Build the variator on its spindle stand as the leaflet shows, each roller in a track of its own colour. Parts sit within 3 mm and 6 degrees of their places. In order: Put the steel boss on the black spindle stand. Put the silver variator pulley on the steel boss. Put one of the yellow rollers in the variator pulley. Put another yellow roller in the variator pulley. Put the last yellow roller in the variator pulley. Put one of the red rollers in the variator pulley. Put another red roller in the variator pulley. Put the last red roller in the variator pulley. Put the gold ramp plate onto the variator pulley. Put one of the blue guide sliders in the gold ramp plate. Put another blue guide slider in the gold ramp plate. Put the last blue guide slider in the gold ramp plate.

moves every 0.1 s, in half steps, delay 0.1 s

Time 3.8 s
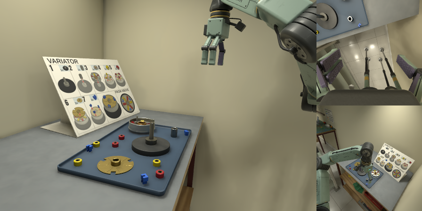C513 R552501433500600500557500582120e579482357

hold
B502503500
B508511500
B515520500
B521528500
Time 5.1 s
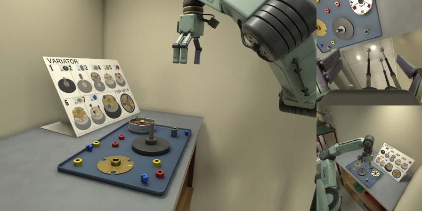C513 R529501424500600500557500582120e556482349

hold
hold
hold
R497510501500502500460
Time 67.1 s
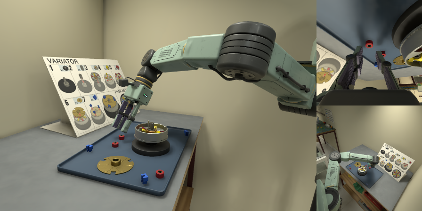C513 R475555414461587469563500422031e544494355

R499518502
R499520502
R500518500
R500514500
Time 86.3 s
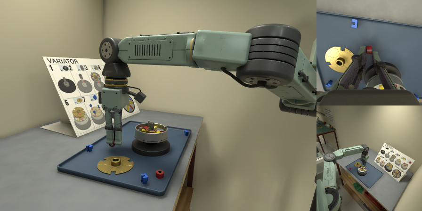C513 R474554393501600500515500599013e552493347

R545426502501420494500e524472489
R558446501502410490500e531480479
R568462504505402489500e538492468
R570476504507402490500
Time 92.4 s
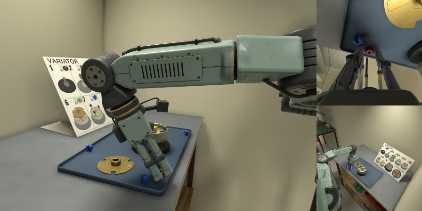C513 R505560359550586507485500599025e562497335

hold
hold
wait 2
R499496502499500508500
R498494505499500517500
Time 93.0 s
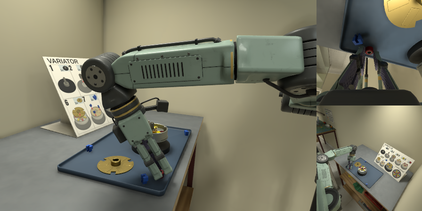C513 R505560359549587507485500599019e563497334

R493492510496500529500
R488494517493500541500
R484496521493500547500
R483498523494500550500e561502465
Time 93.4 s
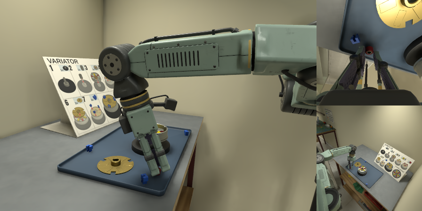C513 R503559362527596503485501599019e573492330

R484500521494500550500e561512465
R486502518495500546500
R492504514496500533500
R496506509497500523500
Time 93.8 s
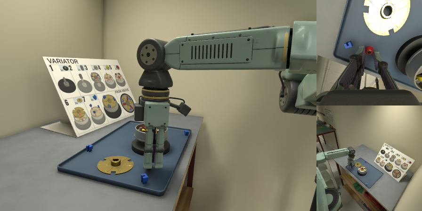C513 R500559366493600499485500599019e585493324

R501506503500500511500
R506506501
R510506502
R513506501
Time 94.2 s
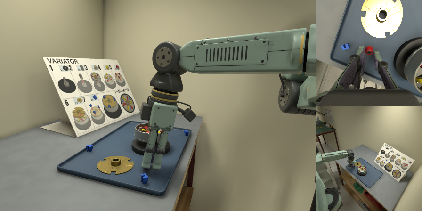C513 R501560367485599498485500599020e588494322

R513508501
R510510502499500497510
R506508501499500497505
hold
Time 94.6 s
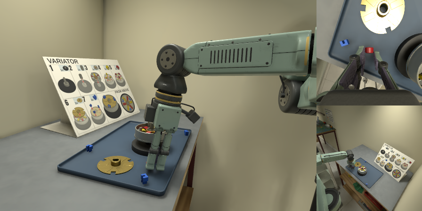C513 R503561367486599498485500599022e589494322

R500500500
R500498500
R500492500500504500500
R499486497500514500500
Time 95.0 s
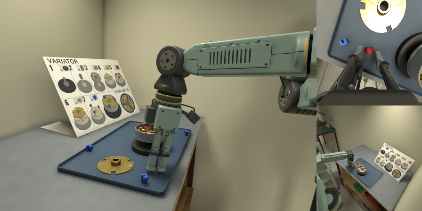C513 R503560367486599498488500599025e589494322

R497482497500542496500e501504498
R494482493501570494500e495512498
R494488493499588493500e486522498
R492494492497598492500e478526499
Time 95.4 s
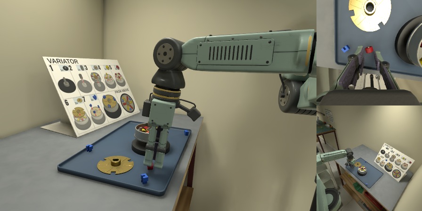C513 R502557366490599503532500595025e588497321

R492498494495600491500e475524502
R492498494492600492500e474520504
R493500495492598494500e476518505
R496500494493590497500e480508506
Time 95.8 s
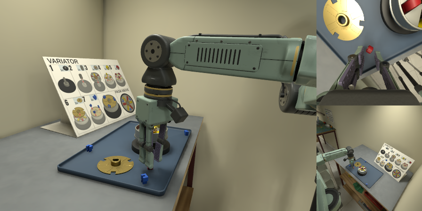C513 R501557365498600503587500549025e582501322

R497500497495566498500
R497500497496544498500
R498500499498522499500
hold
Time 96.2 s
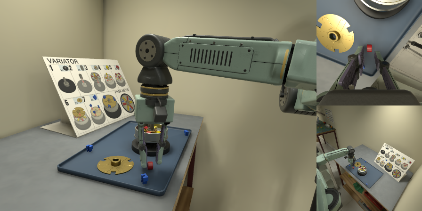C513 R500557364500600500599500515025e580503323

hold
hold
R500506500499502502500
R500510500500504500500
R501512498500504500500
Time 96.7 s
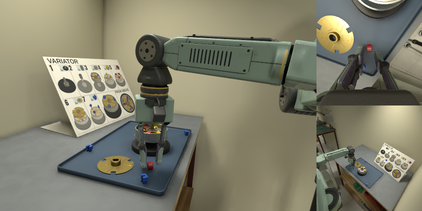C513 R500558364500600500599500514025e580503323

R500510500
R500506500
hold
hold
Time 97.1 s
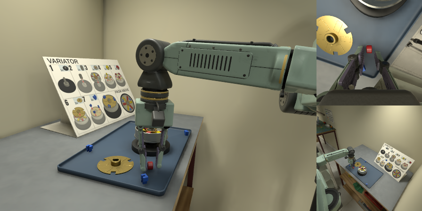C513 R500559364500600500599500512025e580504322

R500500500500500500484
hold
hold
hold
hold
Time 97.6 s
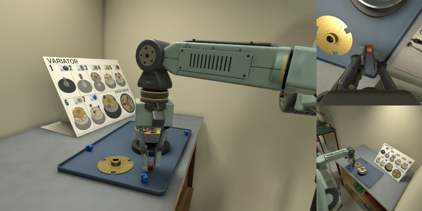C513 R500559364500600500599500512013e580504322

hold
R500500500500500500495
R500500500500500500504
hold
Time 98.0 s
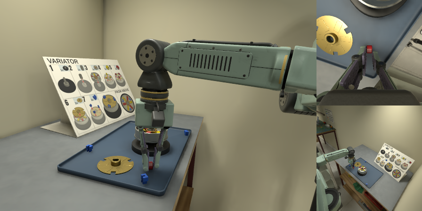C513 R500559364500600500599500512013e580504322

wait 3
R499484502
R500462504500504500500
R503434514498522499500e495464511
R502414525496542500500e488454519
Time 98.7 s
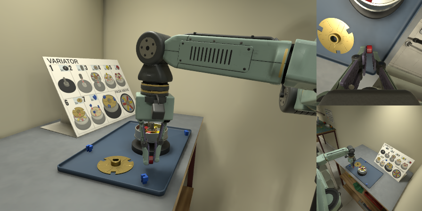C513 R500549366500600499600500502013e580500324

R504416545494562499500e477460523
R507432564493576501500e473470523
R509454578492582503500e466484522
R509468585492584503500e464492522
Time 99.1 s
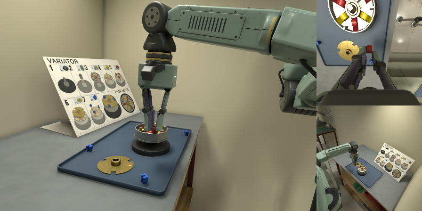C513 R502536380496600494585501448013e575494328

R510480587494586504500e463502521
R508492582496584505500e466508518
R508510571496582505500e471520511
R507524560498580505500e476530505
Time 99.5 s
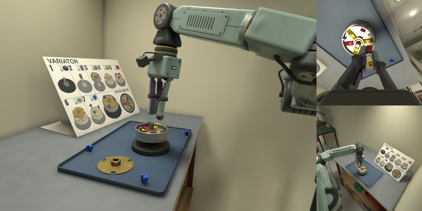C513 R504535395490599494545500411013e567495332

R504534537500554504500e487530499
R502534516501528503500
R500522504499510502500
hold
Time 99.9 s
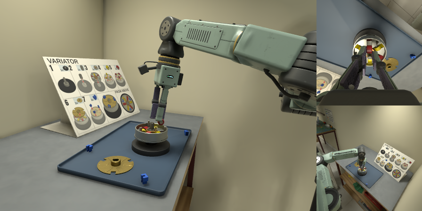C513 R504541401486599497520500402013e566500332

R500500500500500500500
hold
R501500498
R501504498
